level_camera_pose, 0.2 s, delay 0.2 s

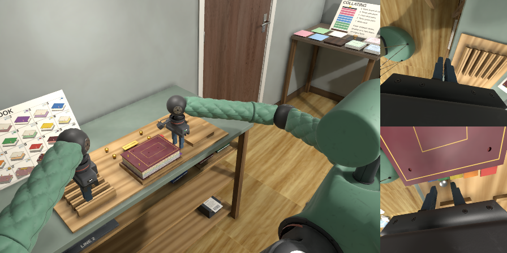R -60 878 1147, 0 100 0, -69 0 72, 34. L -328 729 684, 0 100 1, -70 -1 72, 6. Base. Camera 1733, 0 56 83, 100 1 0
R485720537500600500431500572034 L418682421500600501430499572006 B500500500

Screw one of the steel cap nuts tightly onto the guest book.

R485721537500600500430500572034 L418682421500600501430499572008
